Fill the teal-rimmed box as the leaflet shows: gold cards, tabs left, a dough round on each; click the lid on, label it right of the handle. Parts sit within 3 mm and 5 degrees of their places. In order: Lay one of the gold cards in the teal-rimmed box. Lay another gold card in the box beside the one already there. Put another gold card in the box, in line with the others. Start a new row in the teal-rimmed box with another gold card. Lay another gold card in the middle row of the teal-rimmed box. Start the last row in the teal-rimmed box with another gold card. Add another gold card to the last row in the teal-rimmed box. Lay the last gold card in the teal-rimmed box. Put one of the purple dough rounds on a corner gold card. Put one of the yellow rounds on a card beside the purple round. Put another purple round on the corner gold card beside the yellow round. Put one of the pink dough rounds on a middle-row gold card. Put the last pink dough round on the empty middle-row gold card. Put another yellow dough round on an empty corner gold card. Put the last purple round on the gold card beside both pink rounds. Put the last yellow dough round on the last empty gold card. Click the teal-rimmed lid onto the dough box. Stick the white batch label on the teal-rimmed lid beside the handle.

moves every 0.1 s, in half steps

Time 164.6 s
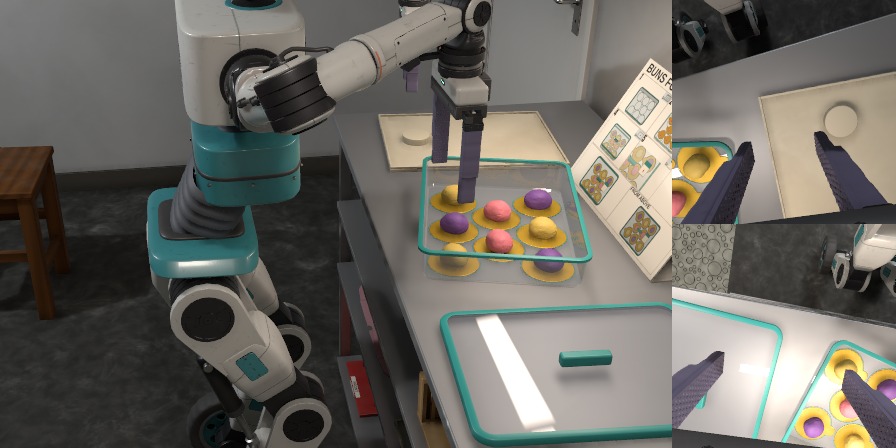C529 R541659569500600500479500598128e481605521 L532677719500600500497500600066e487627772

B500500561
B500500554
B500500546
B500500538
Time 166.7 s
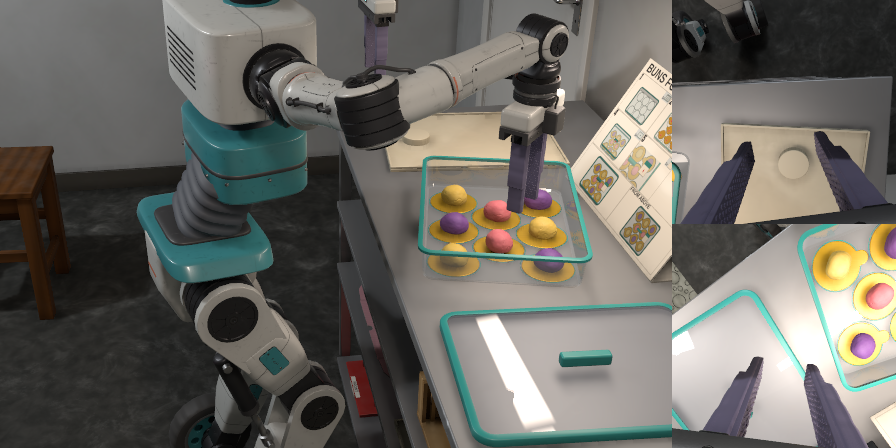C529 R569672568500600500564500577045e506614528 L516677736500600500476500597066e457627779

R527526453498588499500
R529524455500588500500
R529524455500588500500
R527524455498588499500
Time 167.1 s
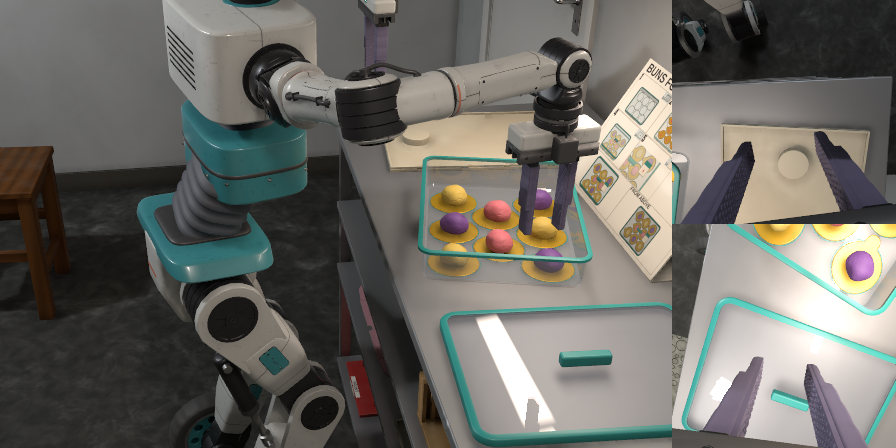C529 R575677558499600501598501520045e506613529 L516677736500600500476500597066e457627779

R527526455498586499500
R529526455498586499500
R529528455501588498500
R529532454501588498500
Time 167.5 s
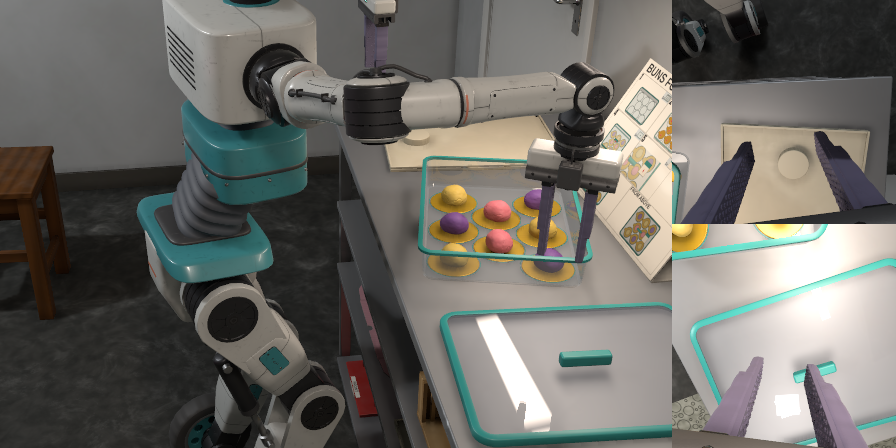C529 R581683548500600500589501454045e508614529 L516677736500600500476500597066e457627779

R529536454498586499500
R530542452498586499500
R530550452498586499500
R528560457498580499500
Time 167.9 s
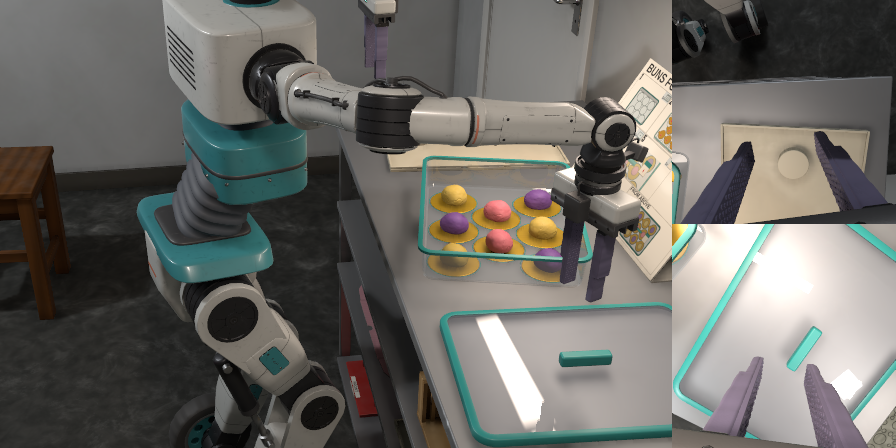C529 R586691538500600500549501413045e513618531 L516677736500600500476500597066e457627779

R522566466498568499500
R514556480499544497500
R505540493501520498500
R502520501501506498500
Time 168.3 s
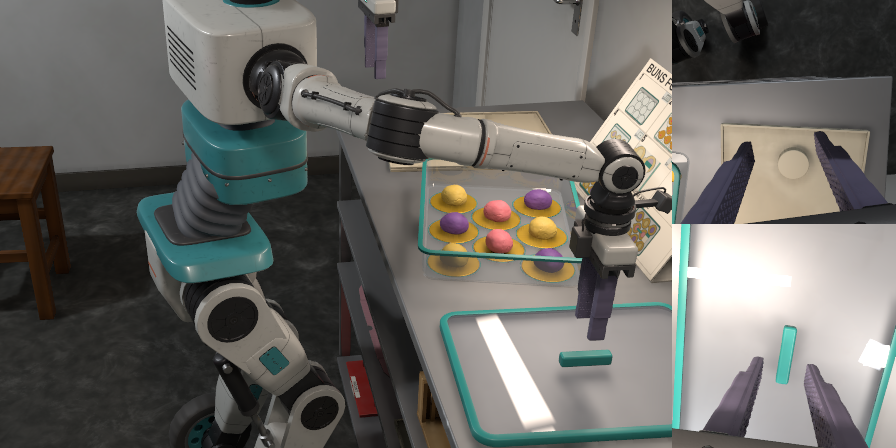C529 R590705532500600500507500400045e516622532 L516677736500600500476500597066e457627779

hold
hold
R500500500
R500506500
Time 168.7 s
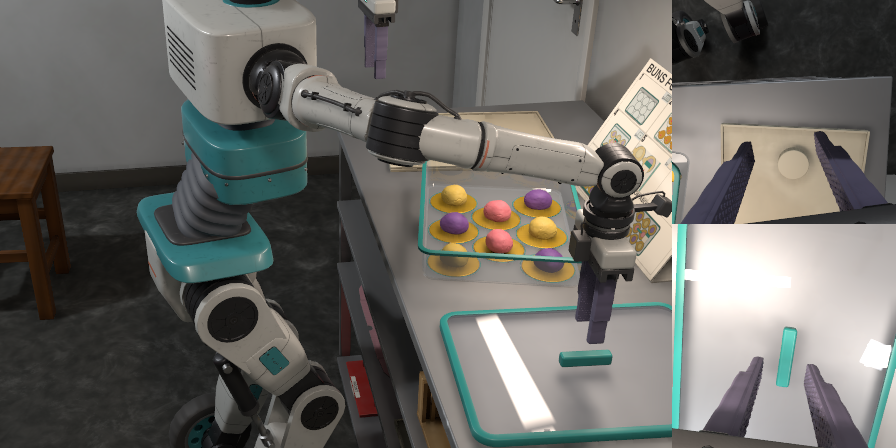C529 R590705532500600500507500400045e516622532 L516677736500600500476500597066e457627779

R501534498
R501560496
R500558496
R501540496
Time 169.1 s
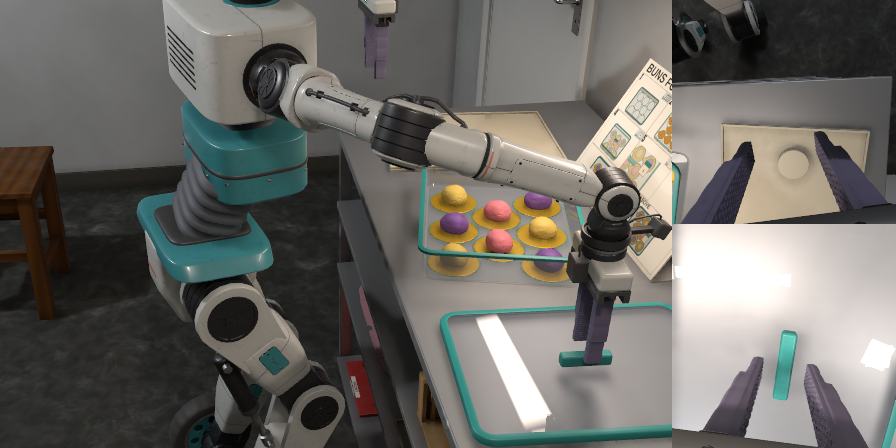C529 R590715532500600500507500400045e519624533 L516677736500600500476500597066e457627779

R503524499498498499500
R502514501
R502508501500500500500
R500506500
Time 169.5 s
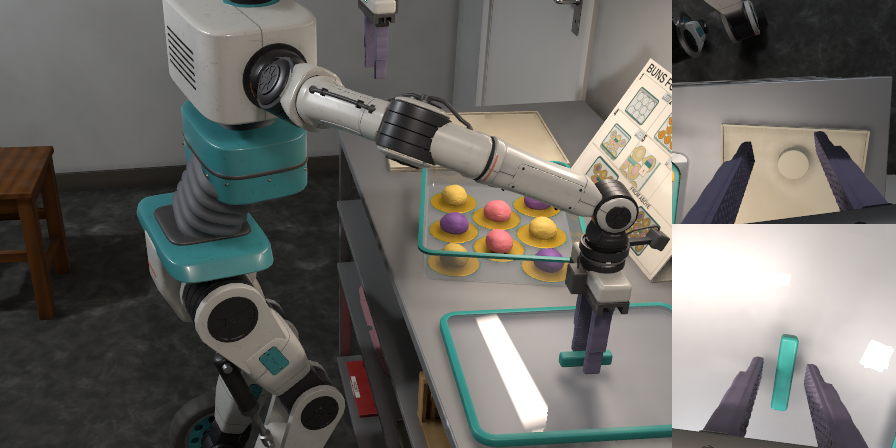C529 R590719532500600500508500400045e520624534 L516677736500600500476500597066e457627779

hold
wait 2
R500500500500500500460
R500500500500500500460
R500500500500500500460
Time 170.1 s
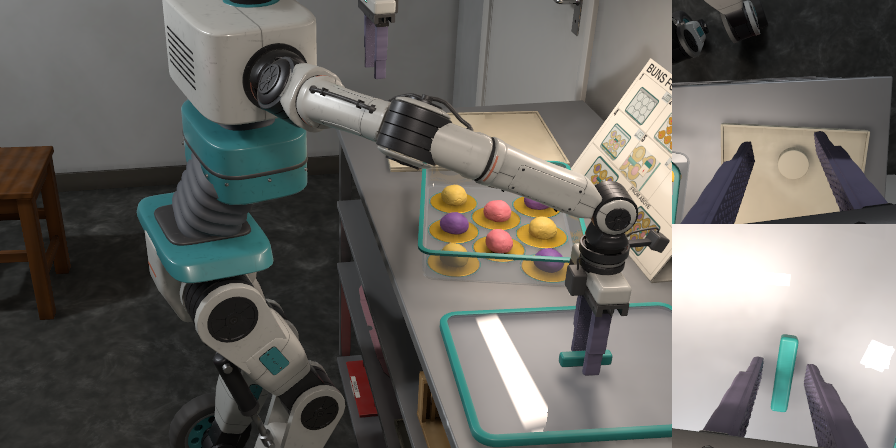C529 R590720532500600500508500400045e520624534 L516677736500600500476500597066e457627779

hold
R500500500500500500469
hold
R500486500
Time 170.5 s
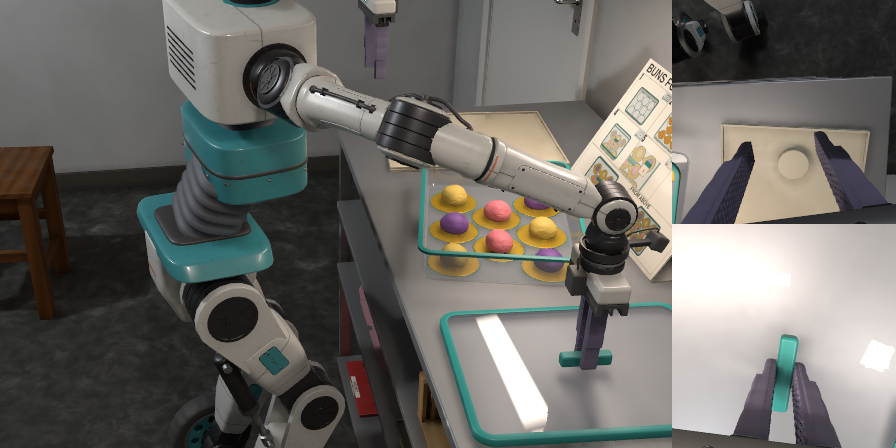C529 R590720531500600500508500400018e520624534 L516677736500600500476500597066e457627779

R500462500
R500432500
R500406500
R495404517500496500500
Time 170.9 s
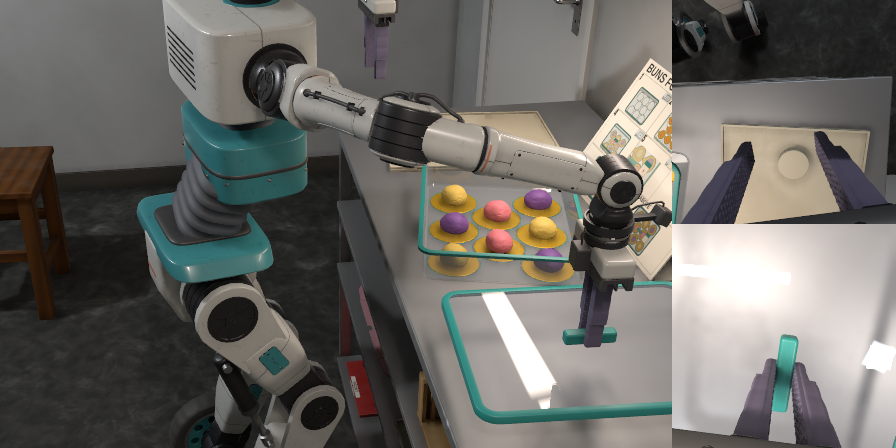C529 R590706532500600500508500400017e517622532 L516677736500600500476500597066e457627779

R485418548500488500500
R478446577499476502500
R475472595499468502500
R471492605502462501500
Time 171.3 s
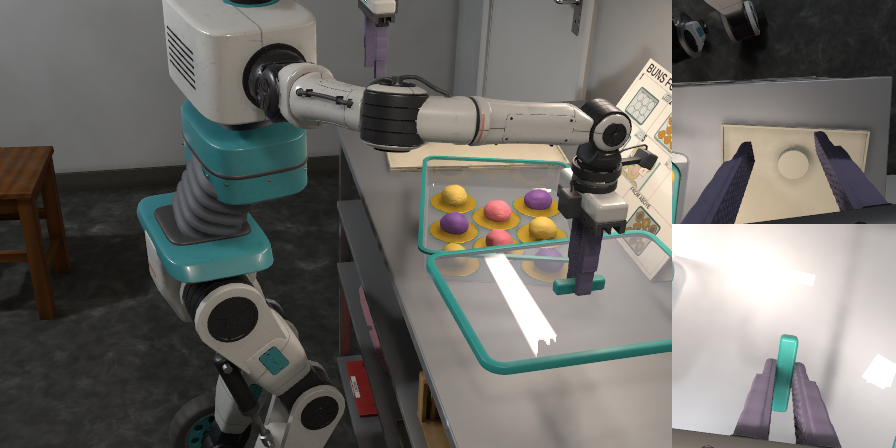C529 R586694547500600499524499403017e514617531 L516677736500600500476500597066e457627779

R472496609502456501500
R473498612502452501500
R473502610502448501500
R477502611504446501500
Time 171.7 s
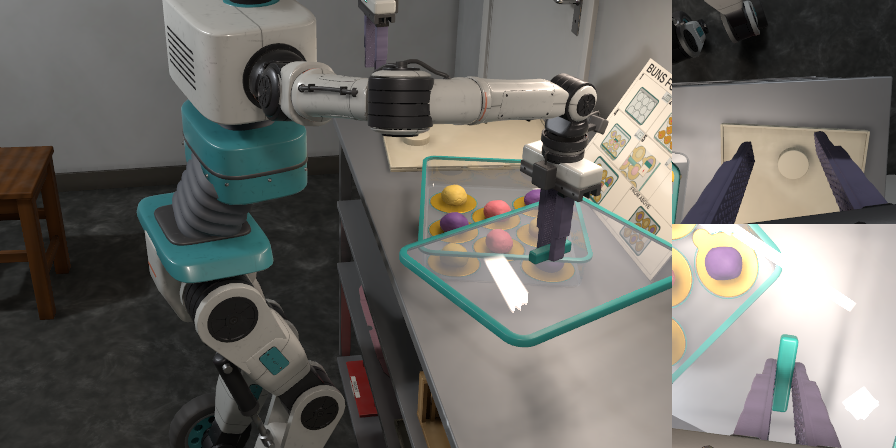C529 R581693568500600498552499415017e516612534 L516677736500600500476500597066e457627779

R480502610504446501500
R481504613502446501500
R485504614503448499500
R487506613503450499500
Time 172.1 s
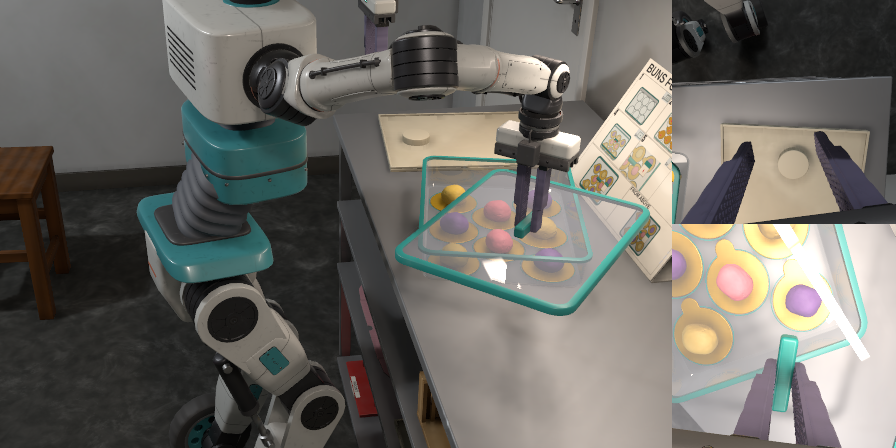C529 R576694595500600498585499447017e525603546 L516677736500600500476500597066e457627779

R489508614504452501500
R491508615504456501500
R493508614503460499500
R493508609503468499500
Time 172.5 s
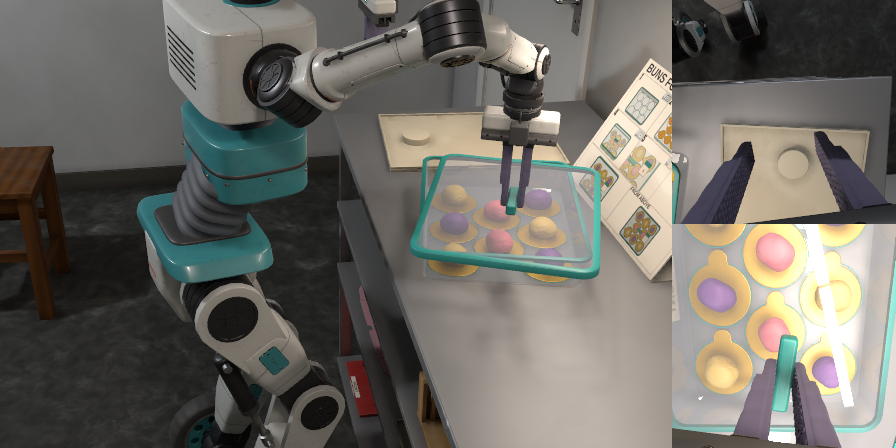C529 R574696619500600499598500479017e536597563 L516677736500600500476500597066e457627779

R493508598502478501500
R496506580502488501500e527510556
R497504557e520518530
R499502534e515518512
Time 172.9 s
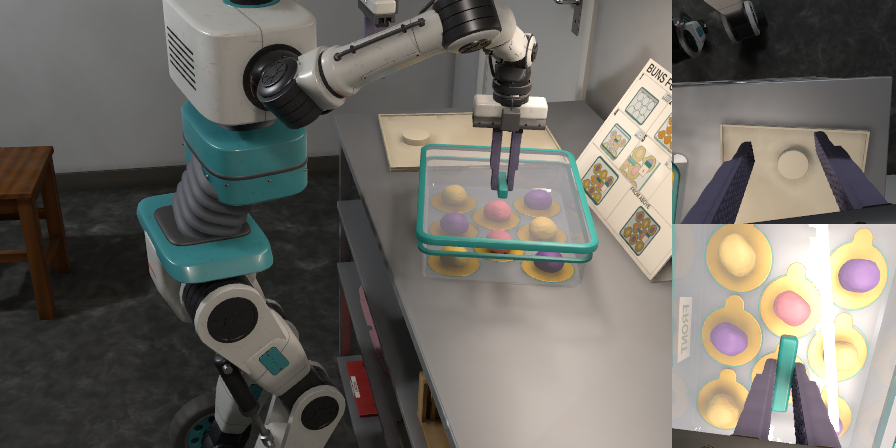C529 R573698636500600498599500489017e542598577 L516677736500600500476500597066e457627779

R500500515
hold
hold
hold
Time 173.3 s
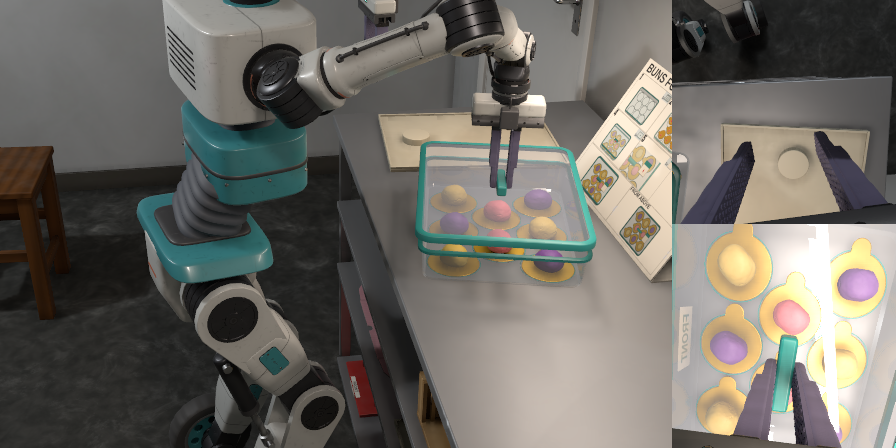C529 R573698638500600499599500489017e543600577 L516677736500600500476500597066e457627779

hold
R502512501
R503524499503500499500
R503526499
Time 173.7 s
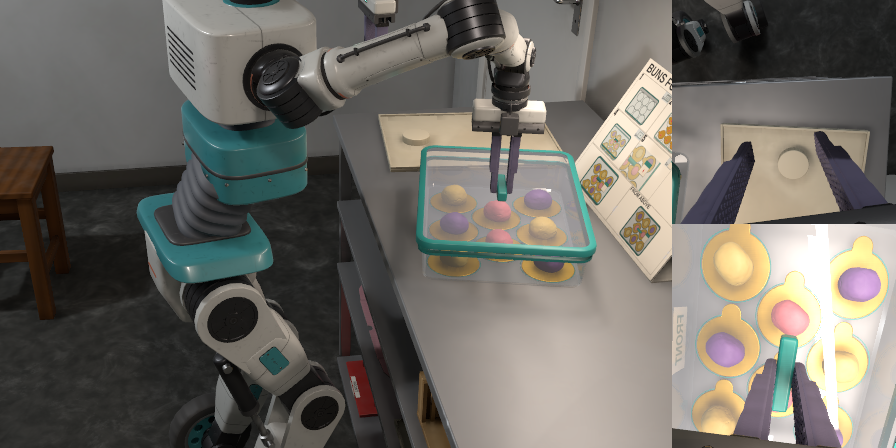C529 R573701638500600500599500489017e544601577 L516677736500600500476500597066e457627779

R502520501
R501514503
R500508500
R501504498
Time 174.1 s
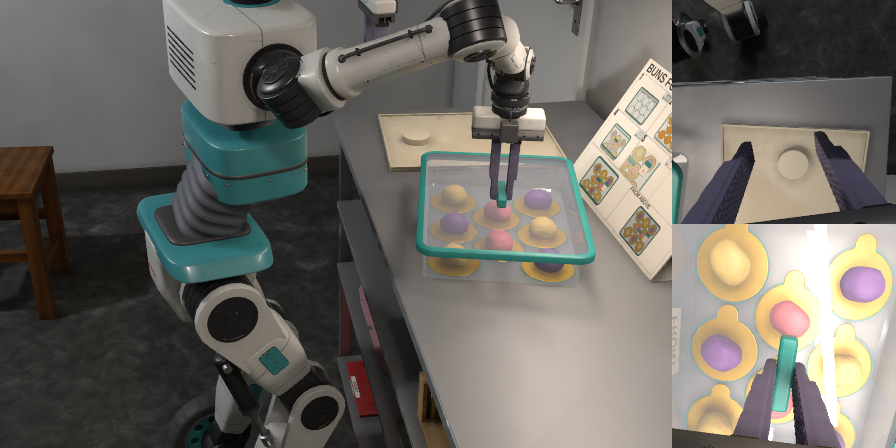C529 R573704638500600500599500489017e544602578 L516677736500600500476500597066e457627779

R500504500
R500508500
R500510500
R500516500
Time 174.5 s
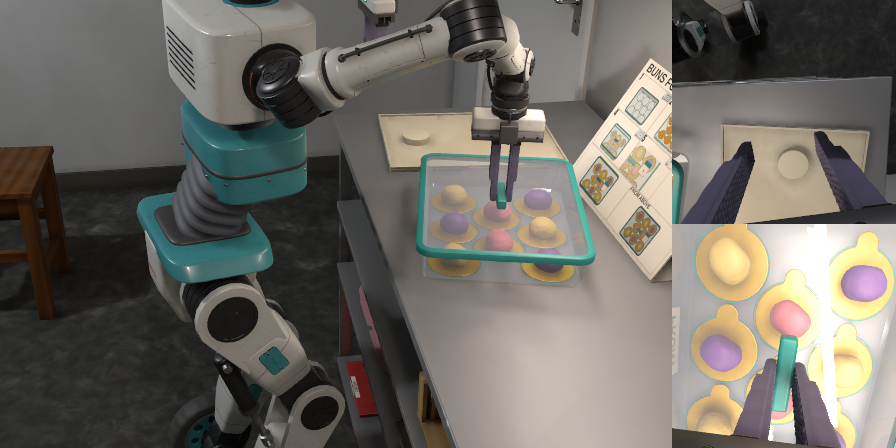C529 R573705638500600500599500489018e545602578 L516677736500600500476500597066e457627779

R500526500
R500534500
R500540500
R500540500
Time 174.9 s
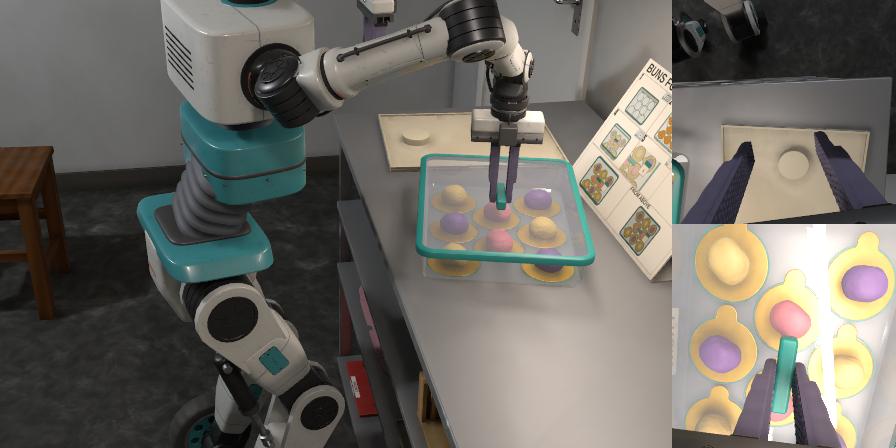C529 R573706638500600500599500489018e545603579 L515677736500600500476500597066e457627779

hold
hold
R501526498
R501516498
R501506498
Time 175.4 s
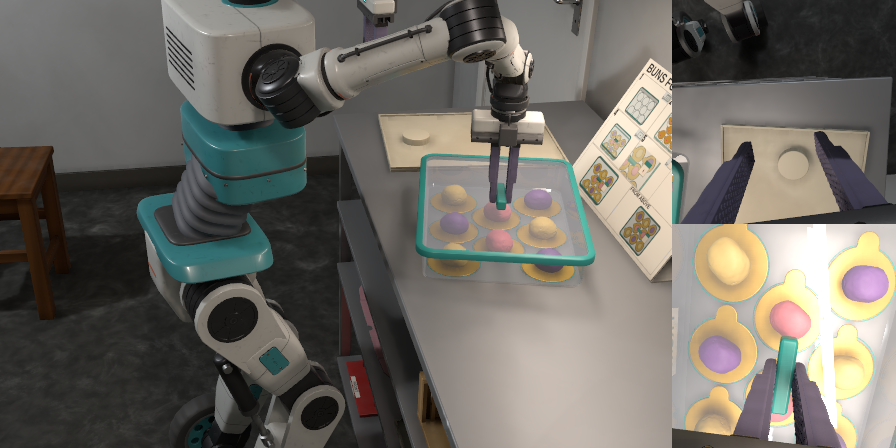C529 R573706638501600500599499489018e545603579 L516677736500600500476500597066e457627779

R500496500
R500494500
hold
hold
hold
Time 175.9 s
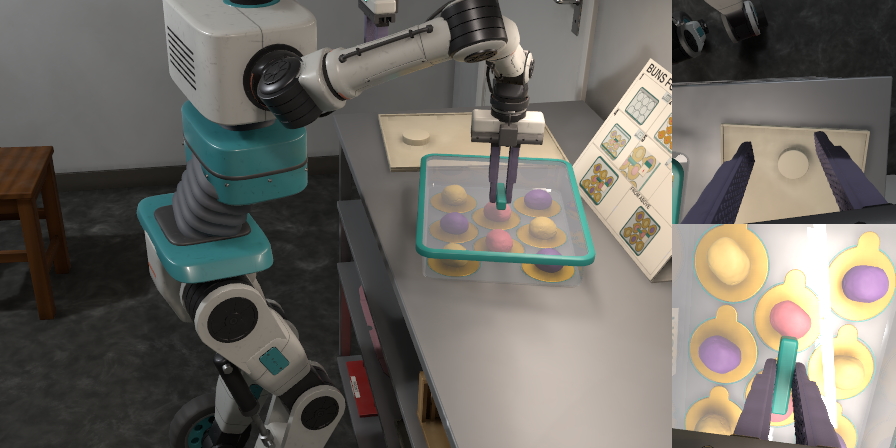C529 R573706638500600500599500489017e545602579 L516677736500600500476500597066e457627779

R500494500500500500517
hold
hold
hold
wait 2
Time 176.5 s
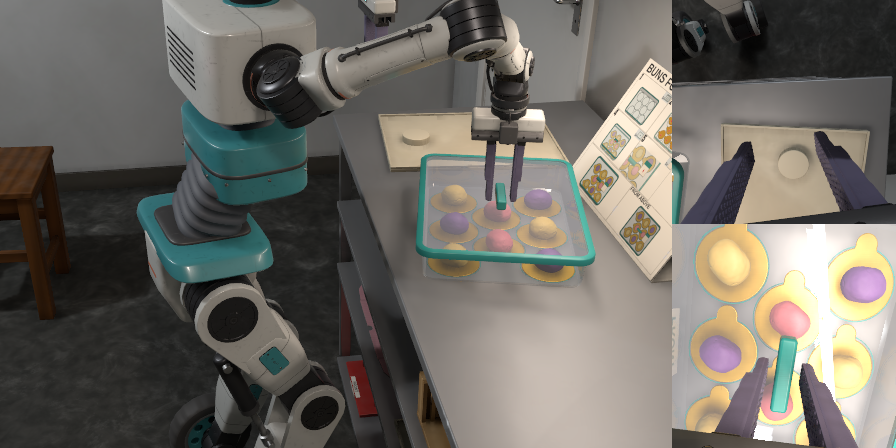C529 R573705638501600500599499489034e545602578 L516677736500600500476500597066e457627779

R501500498
R501482498
R500462500
R498456499
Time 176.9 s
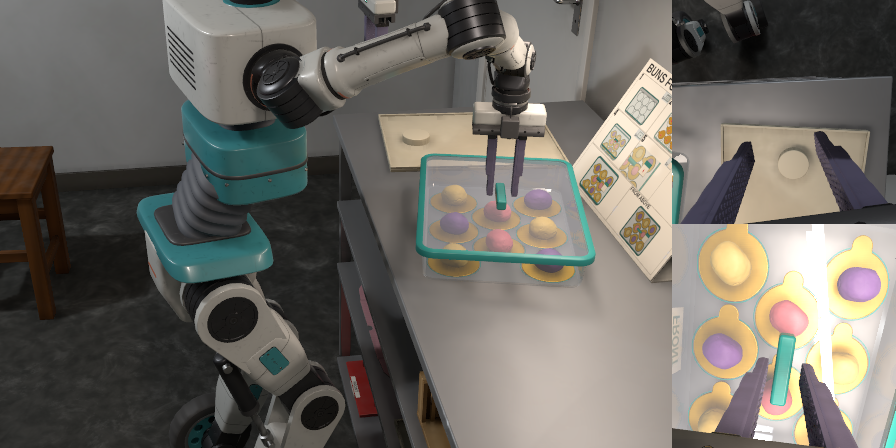C529 R573701638501600500599499489034e543600577 L516677736500600500476500597066e457627779

R498460499
R500476500
hold
R500500500
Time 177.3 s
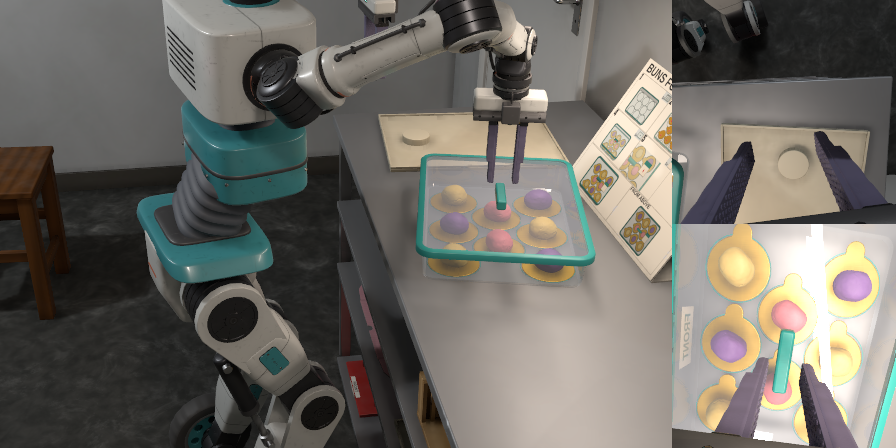C529 R573695638500600500599500489034e542598576 L516677736500600500476500597066e457627779

hold
hold
B500500507
B500500518
B500500532
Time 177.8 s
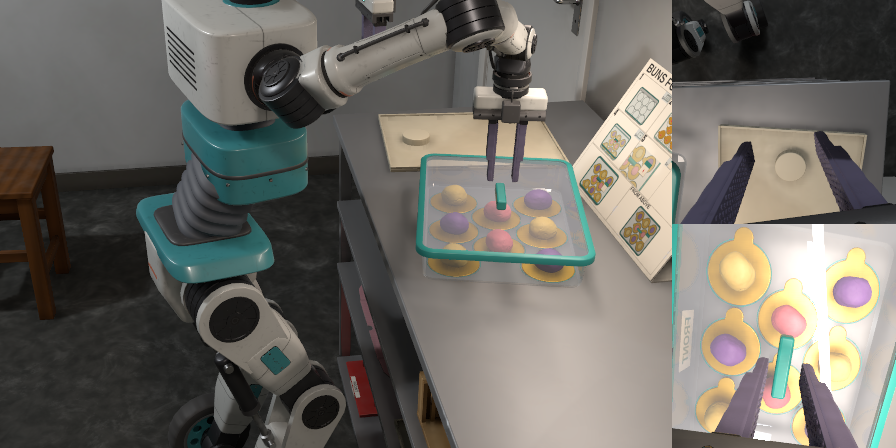C529 R573695641500600500600500492034e544598579 L514677737500600500473500596066e454627779

R499500504 B500500544
L497500501 B500500554
B500500562
B500500568
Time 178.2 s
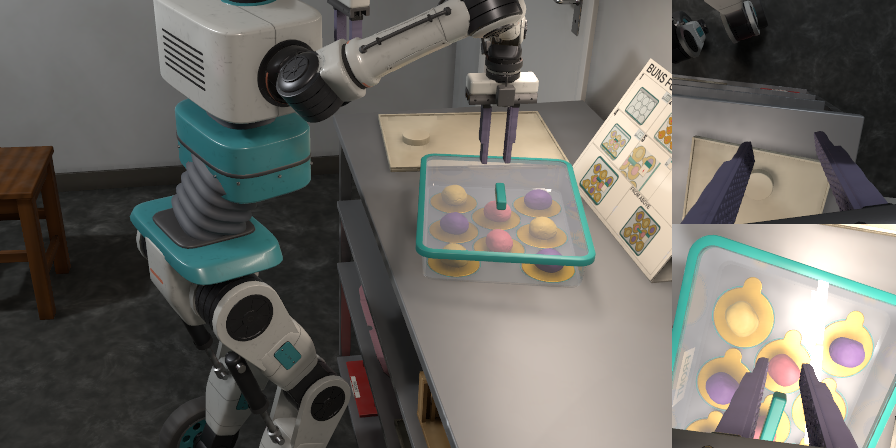C529 R573695663500600500600500507034e553598596 L498677748500600500458500591066e432627780

L499500502 B500500573
R499500502 B500500574
B500500573
B500500570
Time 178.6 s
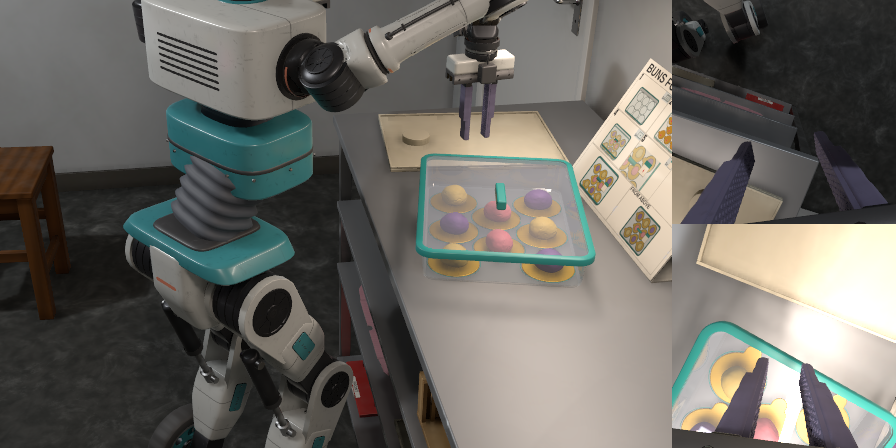C529 R566695692500600500596500530034e562598623 L474677759500600500439500579066e403627775

B500500564
B500500556
R503500499 B500500546
B500500535
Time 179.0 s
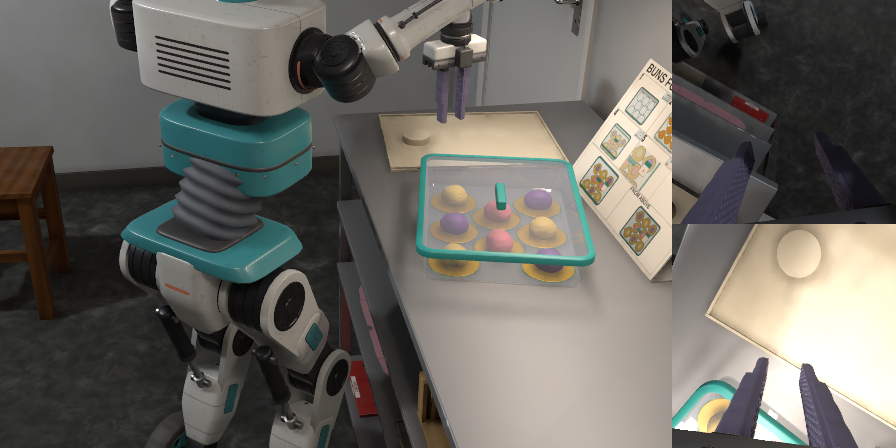C529 R556695714500600500589500546034e564598645 L454677763500600500426500567066e381627766

L503500499 B500500523
R501500498
R501500496 L503500499 B493500495
B480500481
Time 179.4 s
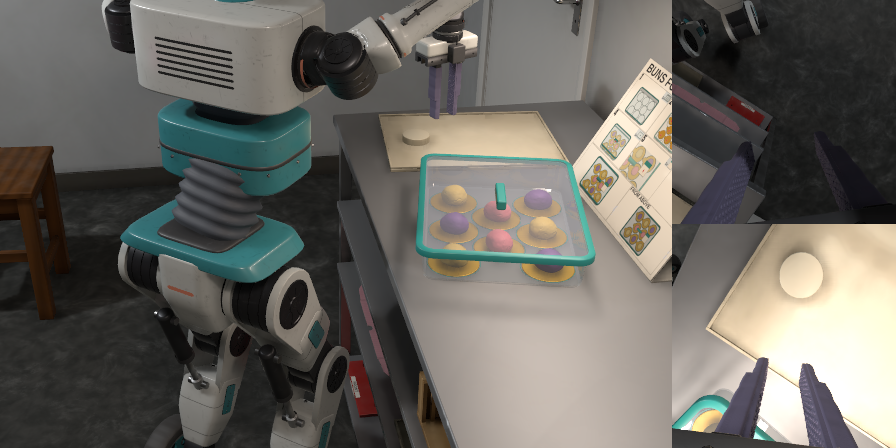C529 R553696717500600500587500549034e564598648 L450677763500600499424501565066e377627763

B466501469
L500496496 B454502459
R499498497 B446502452
B443502449
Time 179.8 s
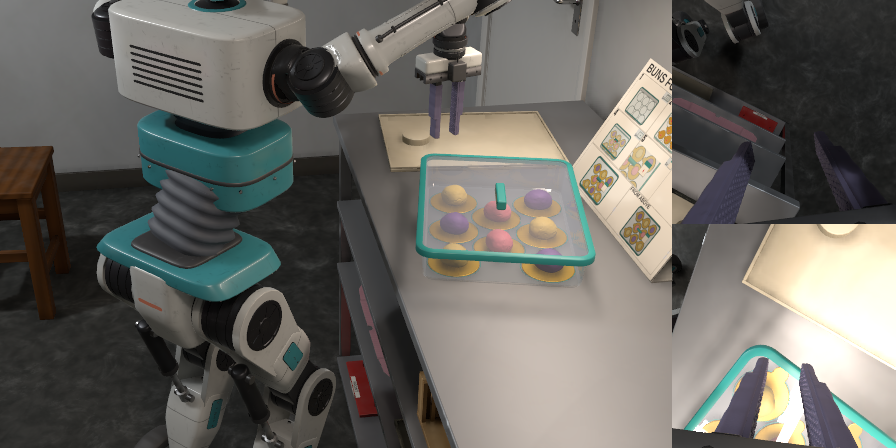C529 R550695687500600500592500538034e553598617 L454677745500600499432500573066e381627754

B443503449
R500500500 L500500500 B448503453
B457502461
B470501472
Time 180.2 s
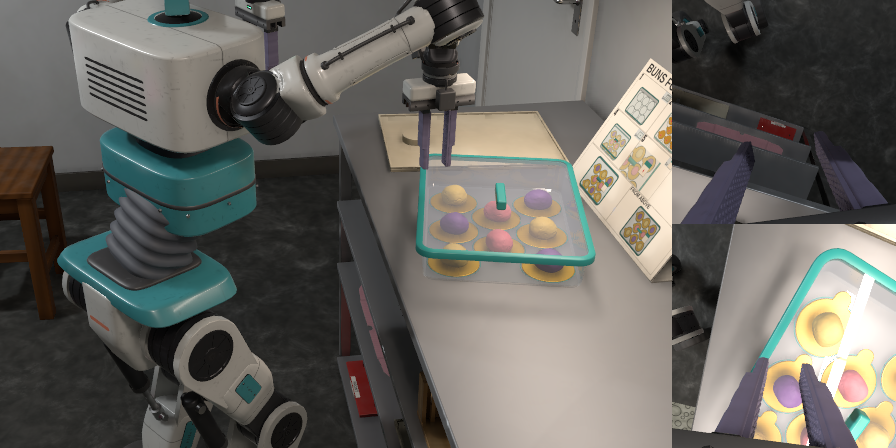C529 R542695651500600501597499525034e534598582 L454677722500600500443500582066e384627743

B484500485
R502502505 L500504504
hold
hold
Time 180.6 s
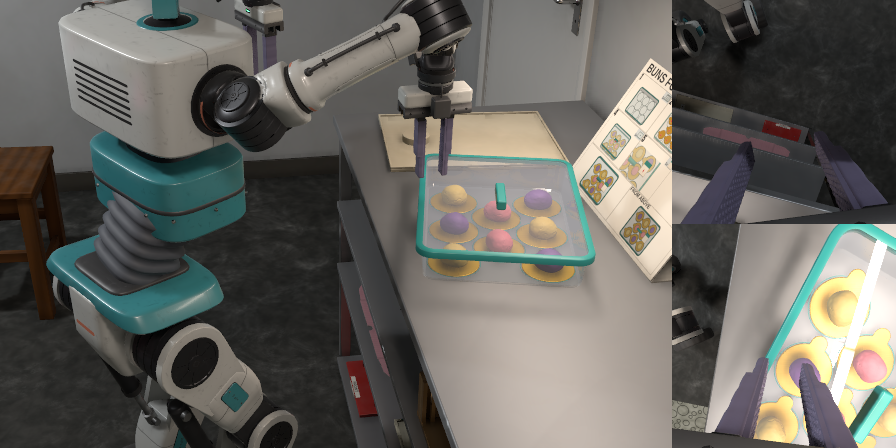C529 R540695645500600501598499522034e531598577 L454677719500600500445500584066e384627741

hold
hold
hold
hold
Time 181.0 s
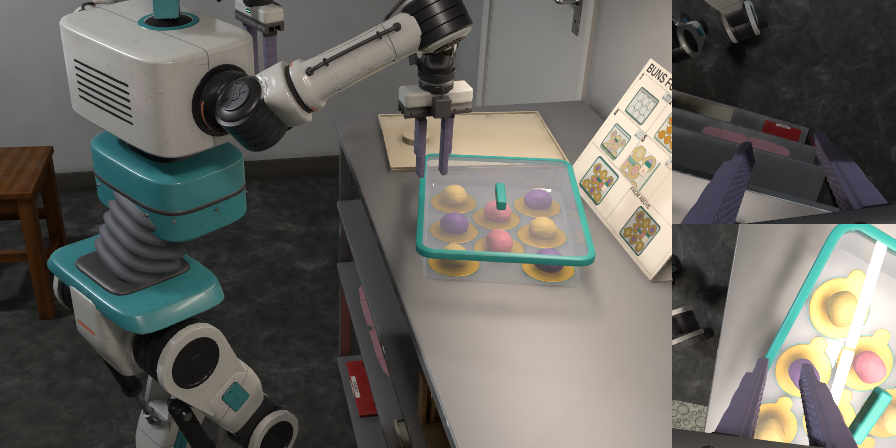C529 R540695646500600500598500522034e531598577 L454677719500600500445500584066e384627741

R510484491
R526468478
R555470459502500494500
R582480440502500490500
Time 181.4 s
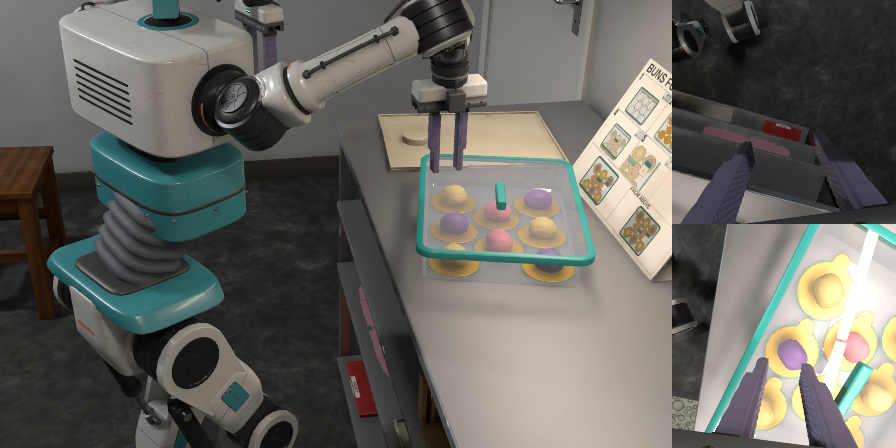C529 R546690641502600501597498522034e530597571 L454677719500600500445500584066e384627741

R597492429502502484500
R603498425504502478500e497520426
R603502425506502474500e495526425
R605504426505502472500e491528430
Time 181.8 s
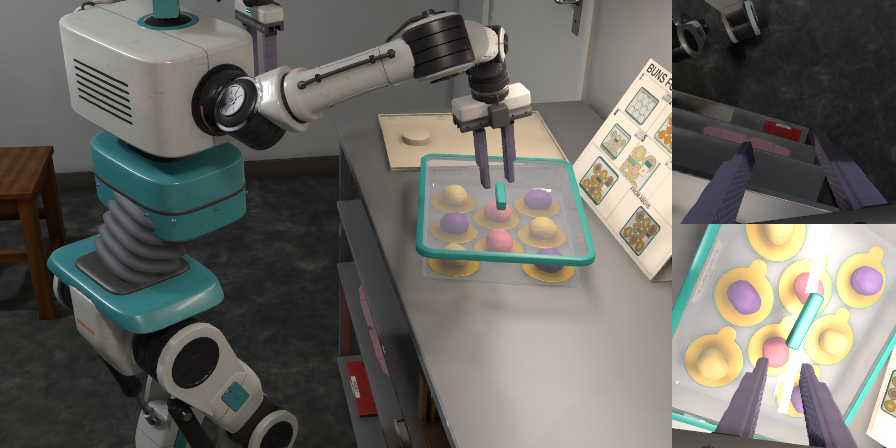C529 R571690622519598505596480520034e529602555 L454677719500600500445500584066e384627741

R605502426506502468500
R607500426507502466500
R607500426505502465500
R608500424505502465500
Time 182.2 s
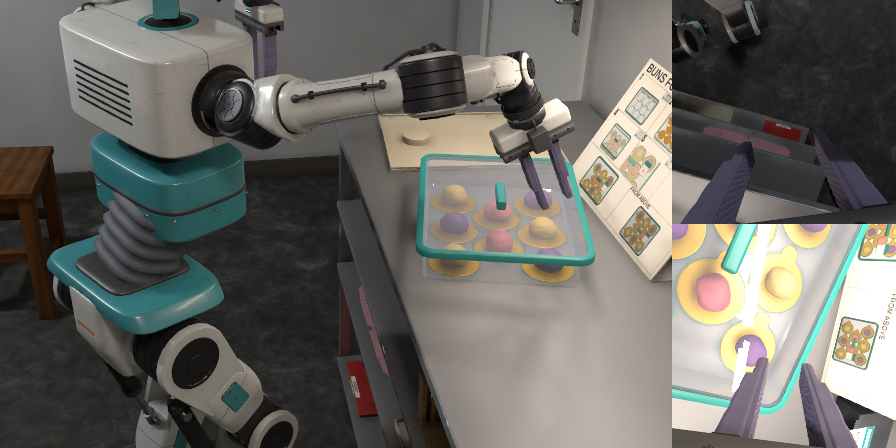C529 R594690606542590509588457518034e527609540 L454677719500600500445500584066e384628741

R608500424505502465500e484556442
R605498426505502465500e484560448
R605498426506502468500e486556460
R605498426506502470500e490548472
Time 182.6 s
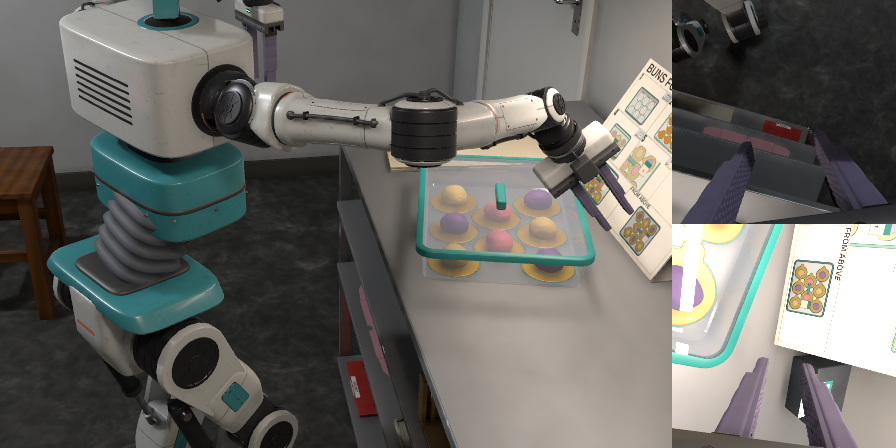C529 R617690589562577513576437514034e523622529 L454677719500600500445500584066e384627741

R602502427505502472500
R596506431503502475500
R580514439503502482500
R562522453501500486500
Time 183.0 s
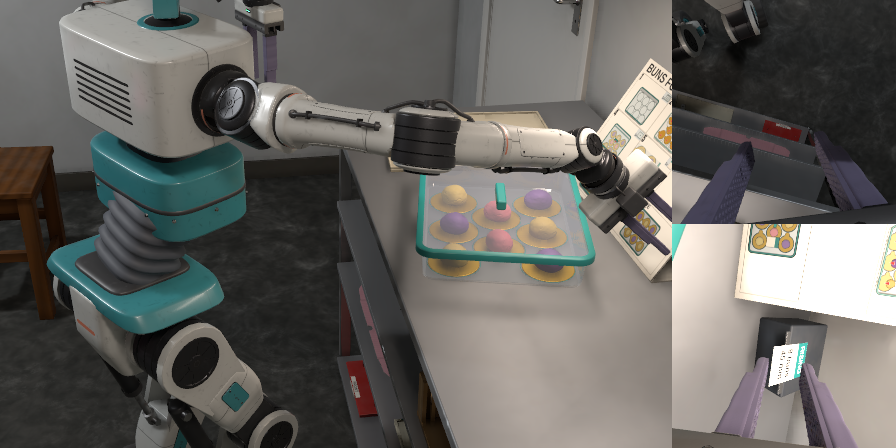C529 R636692574573567513566425512034e524625529 L454677719500600500445500584066e384627741

R539528472502500490500
R520528488
R508516497
hold
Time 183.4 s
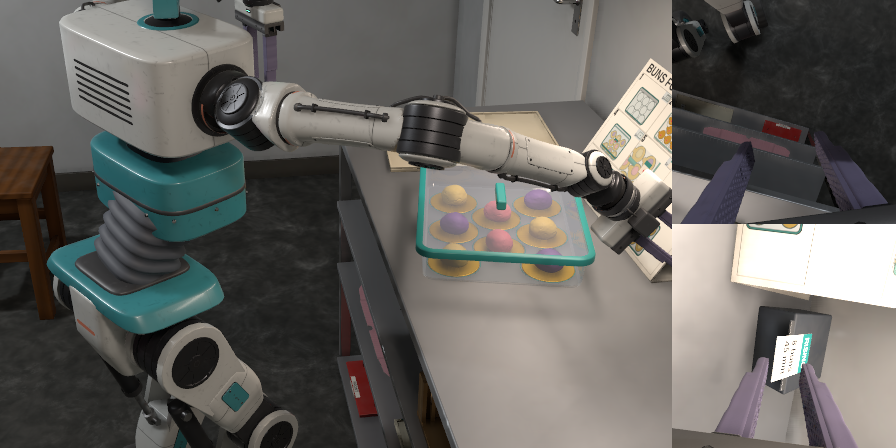C529 R640697571575564514563423511034e526624533 L454677719500600500445500584066e384627741

R501498503
hold
R502500501
R512508503
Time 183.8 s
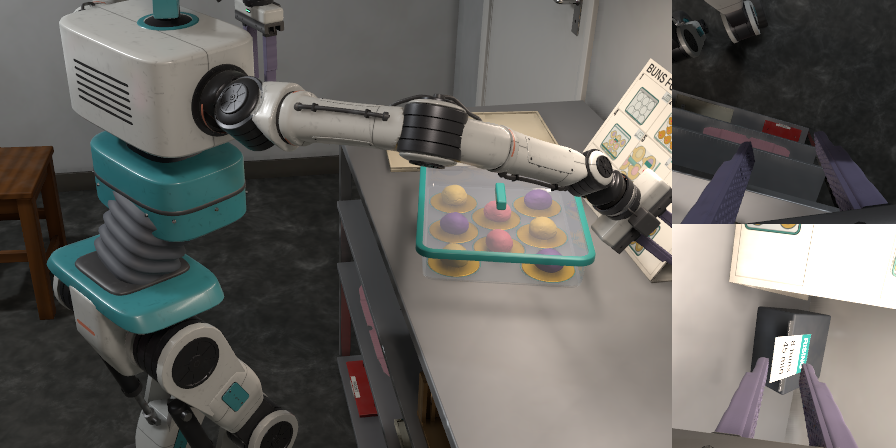C529 R641697572575564514563423511034e527624533 L454677719500600500445500584066e384627741

R522516504
R526522506
R525522503
R520516504
